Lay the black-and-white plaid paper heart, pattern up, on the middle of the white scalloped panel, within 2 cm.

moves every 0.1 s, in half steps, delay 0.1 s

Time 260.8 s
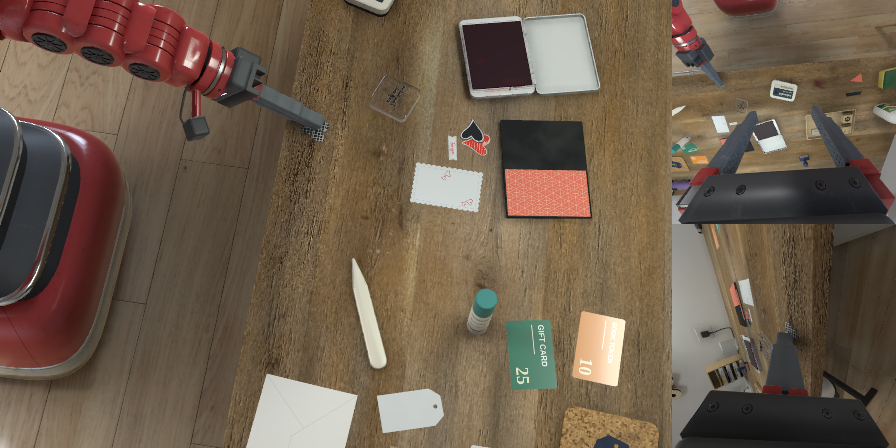C566 R497820432581557487448581526000e393779451 L510751491500600500516500599080e463688506

R476502501
R476502501
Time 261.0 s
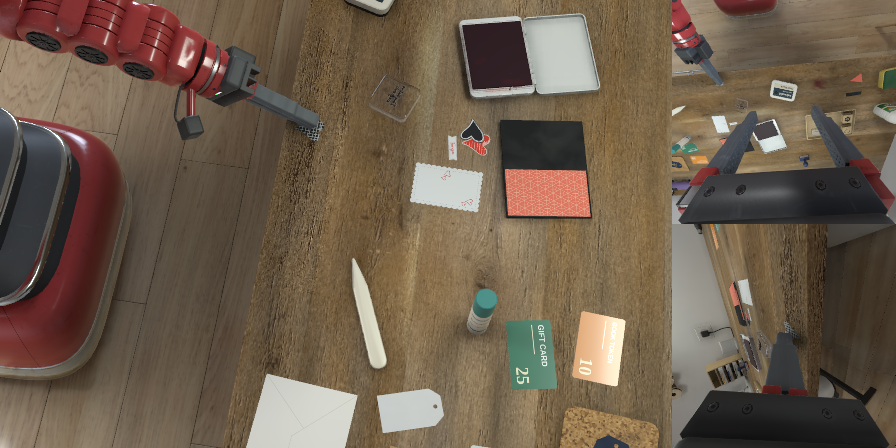C566 R495820432581557487448581526000e391779452 L510751491500600500516500599080e463688506

R474502502
R475502504
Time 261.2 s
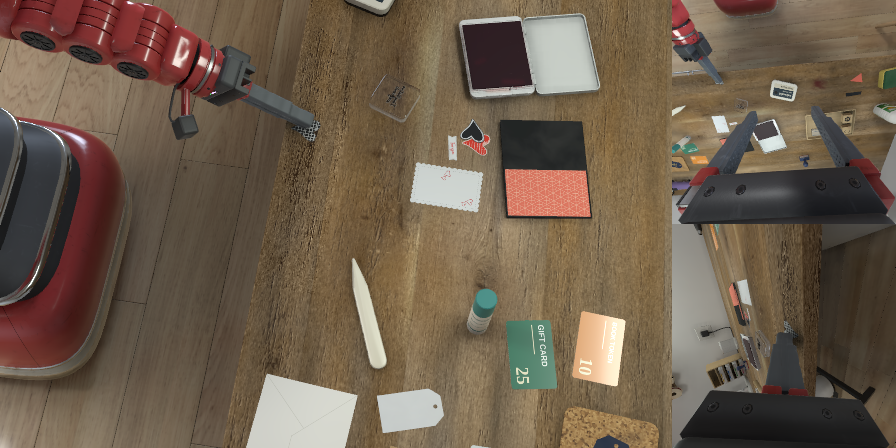C566 R494820432581556487448581526000e390779452 L510751491500600500516500599080e463688506

R475502504
R477502503
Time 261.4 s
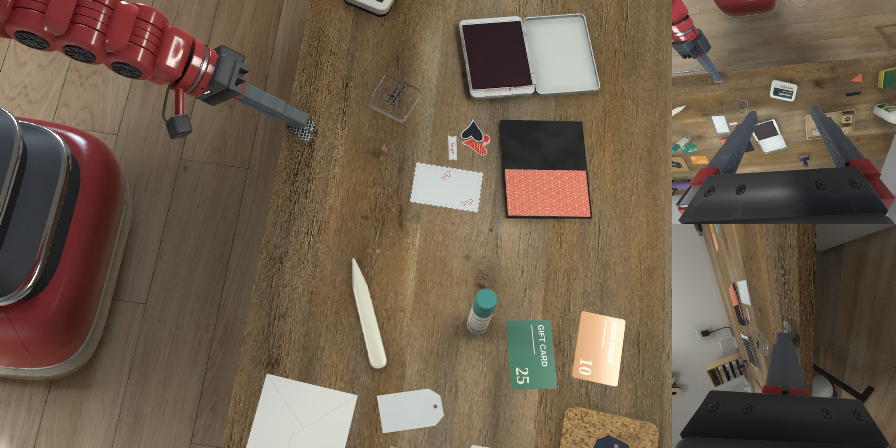C566 R492820432581556487448581526000e388779453 L510751491500600500516500599080e463688506

R479502502
R483502502
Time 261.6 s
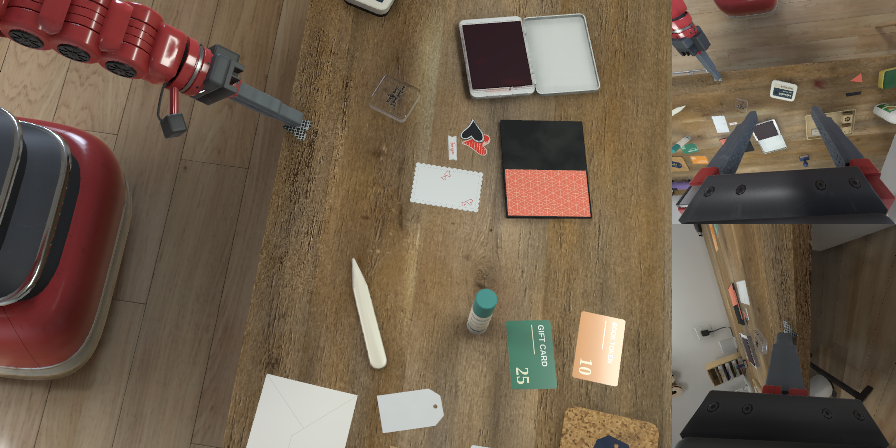C566 R490820432582556487448581526000e386779454 L510751491500600500516500599080e463688506

hold
hold
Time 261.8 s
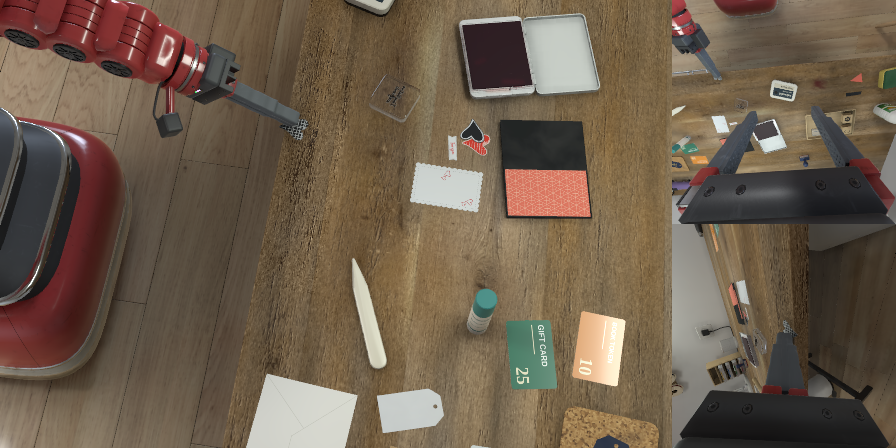C566 R489820433582556487448581526000e385779454 L510751491500600500516500599080e463688506

hold
R497496499
R497492499
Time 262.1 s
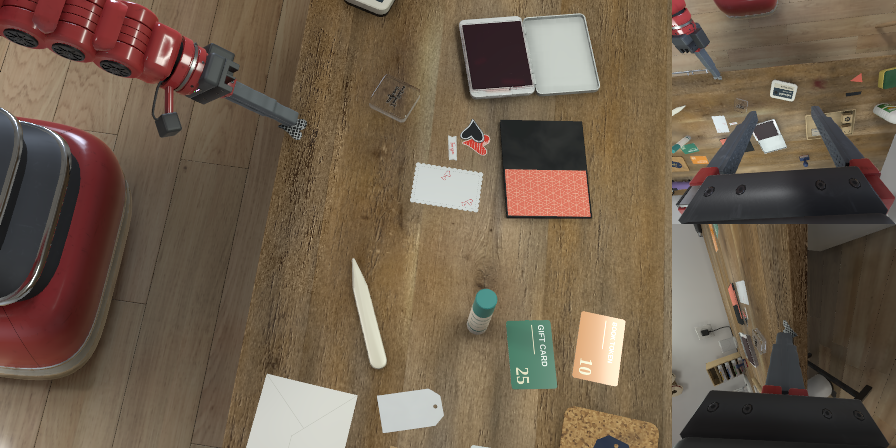C566 R489820433581556487448581526000e385779454 L510751491500600500516500599080e463688506

R505490497
R515490495
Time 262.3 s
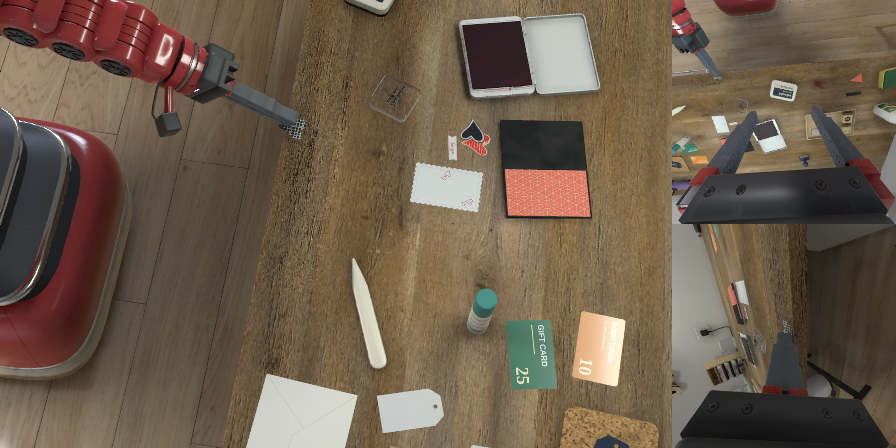C566 R489820433581557487447581526000e385779454 L510751491500600500516500599080e463688506

R515496495
R509500495
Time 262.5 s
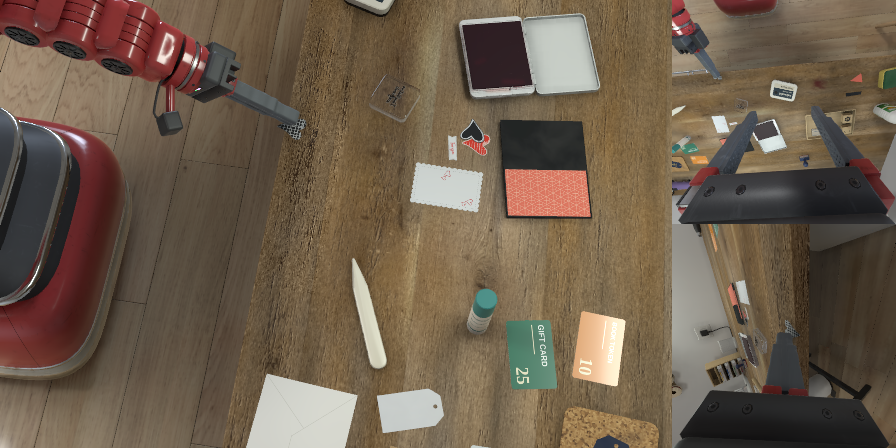C566 R490820433581557487447581526000e386779454 L510751491500600500516500599080e463688506

R503504496
R499506498
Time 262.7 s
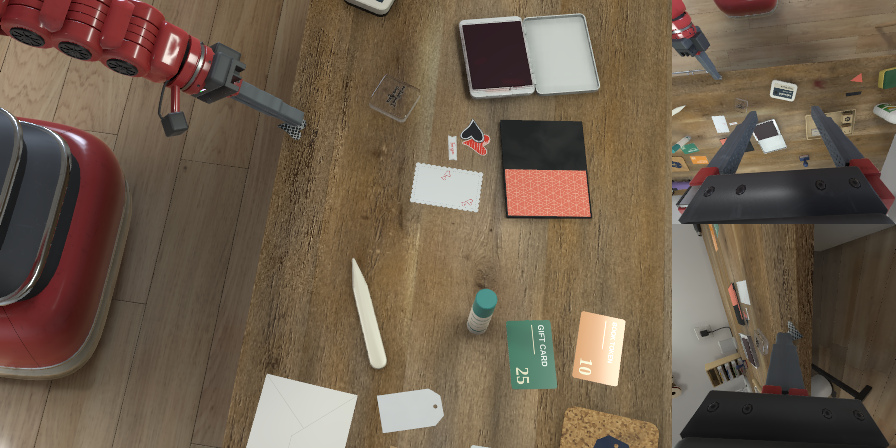C566 R491820432581557487447581526000e387779454 L510751491500600500516500599080e463688506

R496504500
R491502500
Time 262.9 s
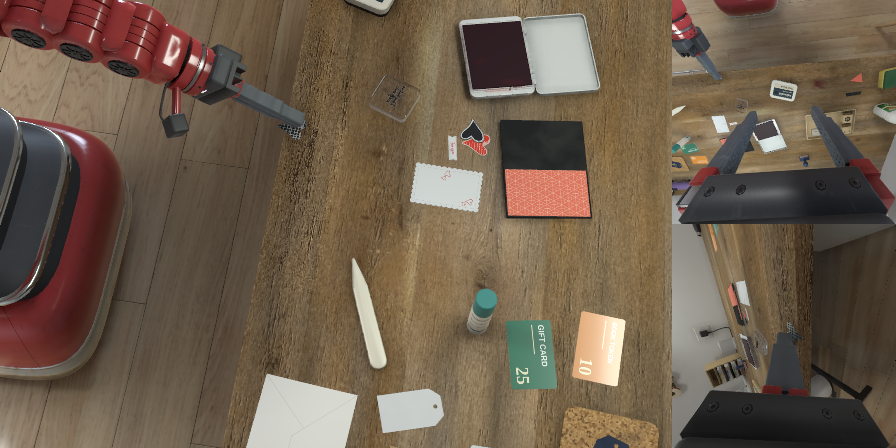C566 R491820432581557487447581526000e387779453 L510751491500600500516500599080e463688506

R487502502
R486502503
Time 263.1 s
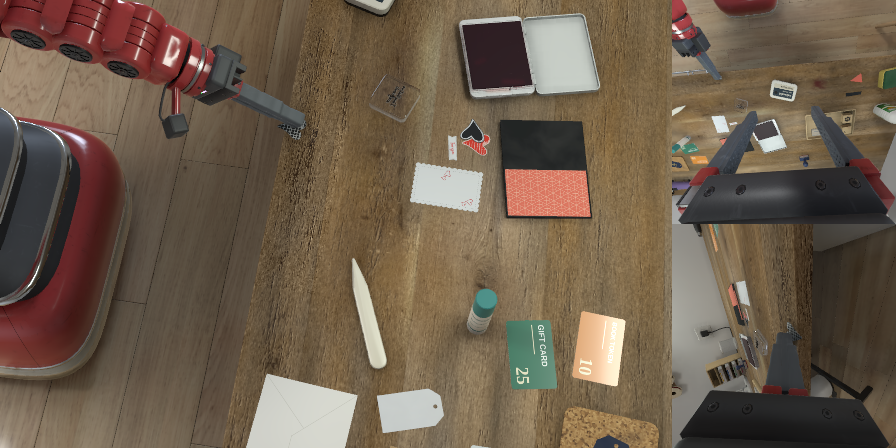C566 R491820432581557487448581526000e387779453 L510751491500600500515500599080e463688506

R487502502
hold
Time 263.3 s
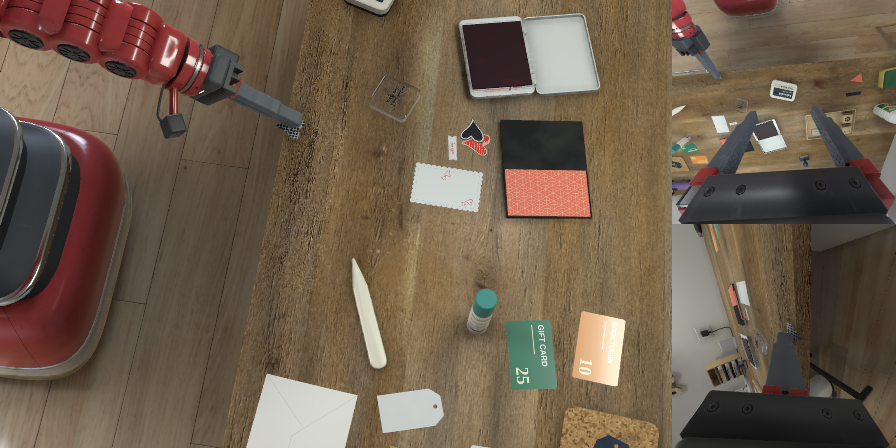C566 R490820432581557487448581526000e386779453 L510751491500600500516500599080e463688506

hold
hold
